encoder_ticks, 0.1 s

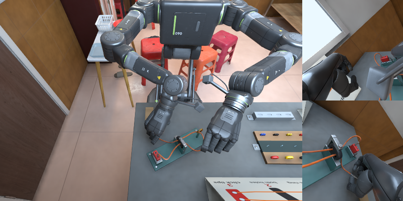R joints 98 19 -94 78 51 -87 88, 642 -106 12, 2 -7 -100, 89 -45 5, 7, tips 17 31 106, 18 62 108, 6 44 74, -10 40 66, -22 39 59. L joints 99 27 -86 76 59 -37 35, 716 38 127, 39 -21 -90, -78 43 -44, 6, tips 17 -32 107, 18 -62 108, 6 -43 74, -10 -40 66, -21 -39 60. Torso joints 202. Base. Camera 903 -95 593, -60 -8 -80, -10 99 -2
3165,2260,974,2940,2629,1058,3052,7,17,31,106,18,62,108,6,44,74,-10,40,66,-22,39,59,3178,2352,1064,2912,2717,1629,2449,6,17,-32,107,18,-62,108,6,-43,74,-10,-40,66,-21,-39,60,202,0,0,2048

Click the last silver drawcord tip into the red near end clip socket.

3154,2255,964,2919,2621,1080,3051,7,18,31,107,18,62,108,6,44,74,-10,40,66,-21,39,59,3178,2352,1064,2911,2717,1630,2449,6,17,-32,107,18,-62,108,6,-43,75,-10,-41,65,-21,-39,60,202,0,0,2048
